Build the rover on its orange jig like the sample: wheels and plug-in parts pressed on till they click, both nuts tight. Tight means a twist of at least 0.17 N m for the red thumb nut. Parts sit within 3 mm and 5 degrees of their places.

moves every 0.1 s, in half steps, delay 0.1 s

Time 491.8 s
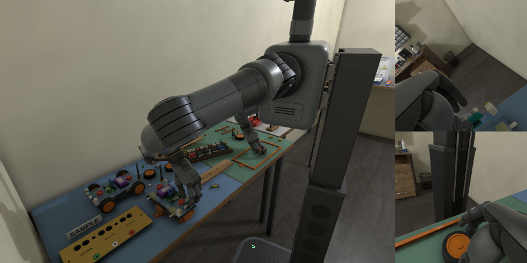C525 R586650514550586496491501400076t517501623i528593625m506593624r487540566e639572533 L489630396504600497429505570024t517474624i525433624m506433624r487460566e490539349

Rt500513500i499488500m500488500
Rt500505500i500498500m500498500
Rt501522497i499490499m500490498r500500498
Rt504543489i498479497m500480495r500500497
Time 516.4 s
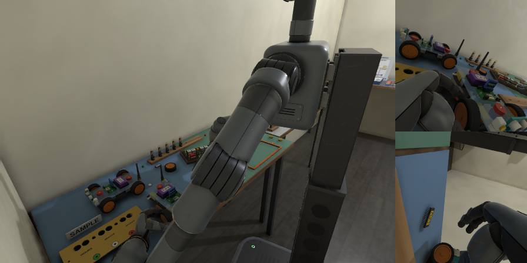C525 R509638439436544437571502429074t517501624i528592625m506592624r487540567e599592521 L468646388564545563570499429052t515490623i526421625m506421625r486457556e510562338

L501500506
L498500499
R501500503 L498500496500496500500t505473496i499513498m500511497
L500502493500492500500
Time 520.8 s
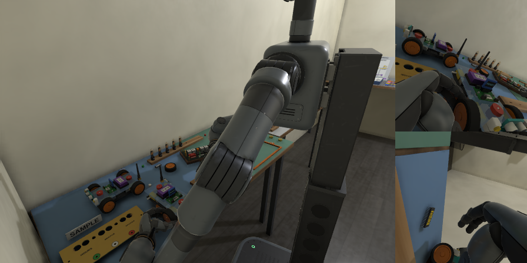C525 R509638439436544437571502429074t517501624i528592625m506592624r487540567e599592521 L470646390562543566574494433052t514491623i526423624m506422624r486457556e513559336

L521510523503502502500
L521510523507500507500t505469496m500512498
L521508520509500508500
L520508522t504468495i499513498
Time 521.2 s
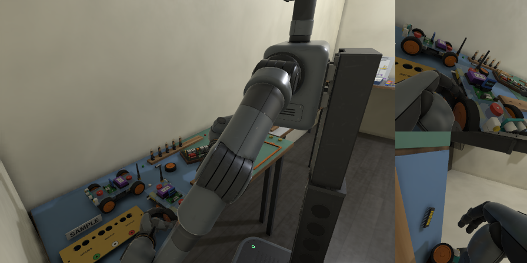C525 R509638439436544437571502429074t517501624i528592625m506592624r487540567e599592521 L470646390561543566574497433052t514491623i526423624m506423624r486457556e513559335

hold
L520508522
hold
hold
L514506516
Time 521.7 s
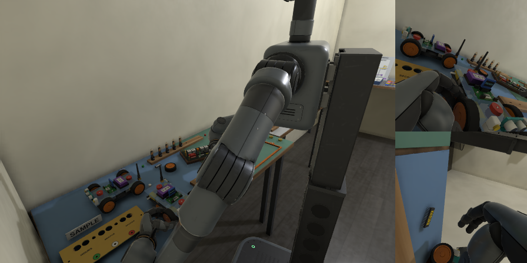C525 R509638438436544437571502429074t517501624i528592625m506592624r487540567e599592521 L470646390561543567574499433052t514491623i526423624m506423624r486457556e513560336

L506504509
L501502506503502499500
L496500502
L493500500501504498500t504470495
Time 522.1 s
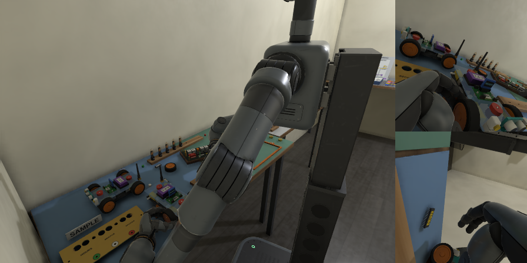C525 R510638439436544437571502429074t517501624i528592625m506592624r487540567e599592521 L470646390562543566573499432052t514491623i526423624m506423624r486457556e513561336

L491500499500506500500
L491500499500506500500t504471496i499512499m500511498
R500500500 L493500500500504500500t504473496m500510497
L496500500t503475497i499511499
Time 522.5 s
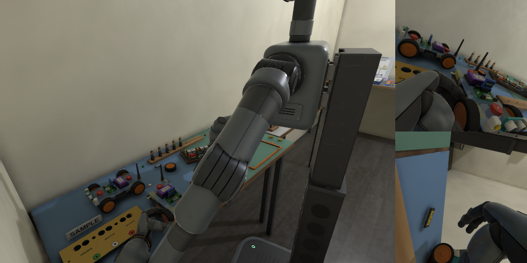C525 R510638439436544437571502429074t517501624i528592625m506592624r487540567e599592521 L468646389564542564571499429052t515491623i526422625m506422625r486457556e511562339

Lt503476497m500509497
Lt502477497i499510498m500509498
hold
Lt502476497i499511498
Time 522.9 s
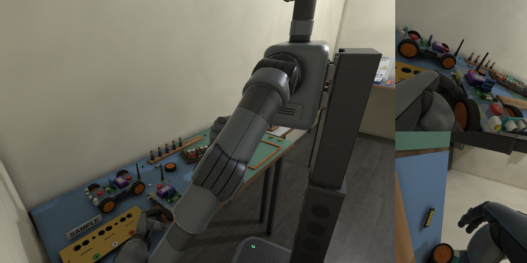C525 R510638439436544437571502429074t517501624i528592625m506592624r487540567e599592521 L468646389565542564570499429052t515491623i526422625m506422624r486457556e510563339

L497500498t502474497i499512498m500511498
L493498496t503473496i499513498
L493498493m500512497
L493500493
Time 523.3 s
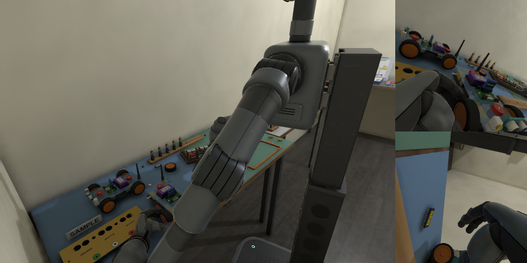C525 R510638439436544437571502429074t517501624i528592625m506592624r487540567e599592521 L467646388564543564571499429052t514490623i526422625m506422624r486457556e510563340

L496502495
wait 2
Lt503474496m500511497
hold
L500498500499500502500
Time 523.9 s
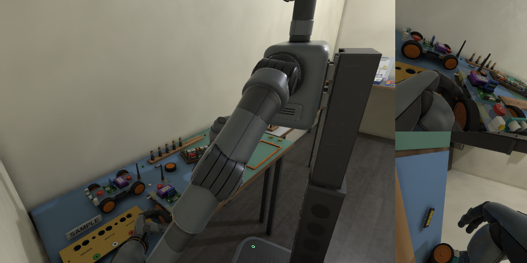C525 R510638439436544437571502429074t517501624i528592625m506592624r487540567e599592521 L466646388564542564571499429052t514490623i526422625m506422624r486457556e510564340

L501498503496502502500
L502498504495502504500t502475497i499512498
L504498505
L505500503
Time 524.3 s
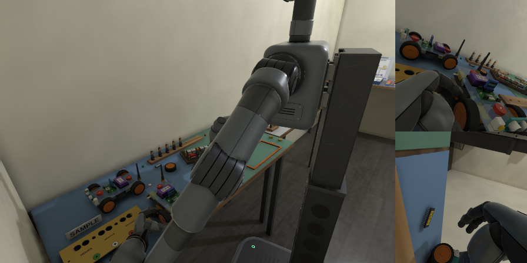C525 R510638439436544437571502429074t517501624i528592625m506592624r487540567e599592521 L467646388564545562570499429052t514490623i526422625m506422624r486457556e510562339

L507500504
L505500503
L504500505
L504500505t503473496i499512498
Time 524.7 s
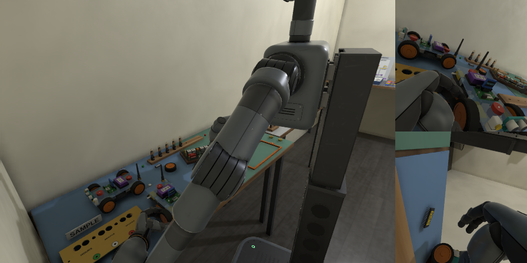C525 R510638439436544437571502429074t517501624i528592625m506592624r487540567e599592521 L468646389564545562570499429052t514491623i526422624m506422624r486457556e510561338

hold
hold
hold
L503500502500496500500
L510500504500494500500
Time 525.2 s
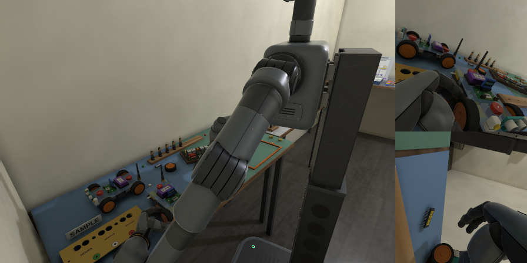C525 R510638439436544437571502429074t517501624i528592625m506592624r487540567e599592521 L468646389564545562570499429052t514491623i526422624m506422624r486457556e511561338

L513500506500492500500
L513502506499492497500
L512502507496496495500
L511504512492498490500t505474497
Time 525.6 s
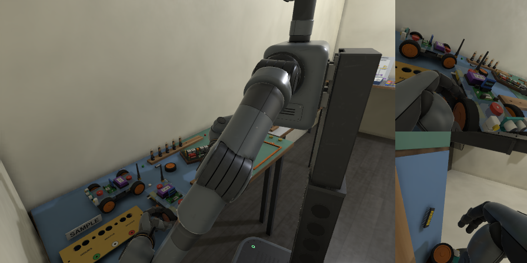C525 R510638439436544437571502429074t517501624i528592625m506592624r487540567e599592521 L470646390561545565574498432052t513490623i526422624m506422624r486457556e513559335

R501500503 L509506515488498485500
L511506516490500486500
L513506517498500496500t505472496
L514506516507500507500t506469495i499513498m500512497
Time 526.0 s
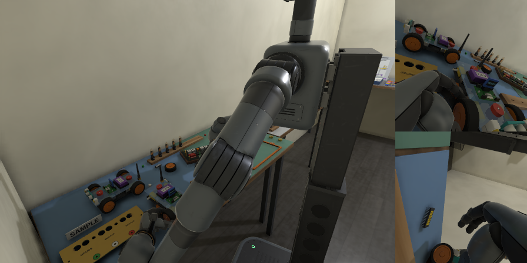C525 R510638439436544437571502429074t517501624i528592625m506592624r487540567e599592521 L470646390563545563574488434052t513491623i526423624m506422624r486457556e512556335

L516506517511500512500t506468495
L516506517511500512500t505467494i499514498
L514506518507500507500m500512497
Lt505468495
